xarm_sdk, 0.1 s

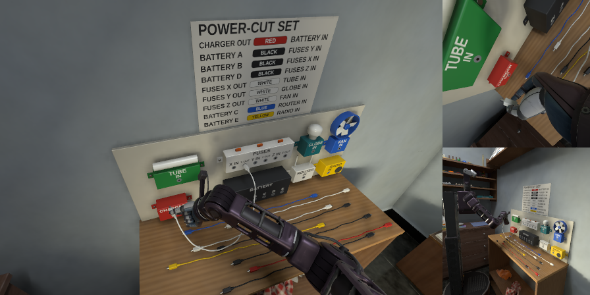R 508 74 997, 18 93 -33, 38 -37 -85, 3, tips 13 27 105, 14 48 105, 6 38 55, -8 35 49, -18 34 45. Base. Head -8 38. Camera 137 -14 1517, 78 -11 -61, -14 -99 0
arm.set_servo_cartesian([508.3, 73.7, 996.9, -111.1, -25.0, -2.0])
arm.set_gripper_position(32)
arm.move_thumb(12.9, 27.1, 104.5)
arm.move_index(13.6, 47.9, 105.4)
arm.move_middle(5.8, 37.7, 55.1)
arm.move_ring(-8.2, 35.0, 49.3)
arm.move_little(-18.3, 34.4, 44.8)
base.move(0.0, 0.0, 0.0)
head.move(-7.8, 37.6)

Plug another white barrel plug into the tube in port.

arm.set_servo_cartesian([519.1, 53.9, 1015.8, -105.5, -16.7, -12.4])
arm.set_gripper_position(0)
arm.move_thumb(13.8, 32.6, 103.2)
arm.move_index(14.4, 42.3, 104.0)
arm.move_middle(5.8, 37.2, 55.7)
arm.move_ring(-8.3, 34.7, 48.5)
arm.move_little(-18.0, 34.5, 44.3)
base.move(0.1, 0.0, 0.0)
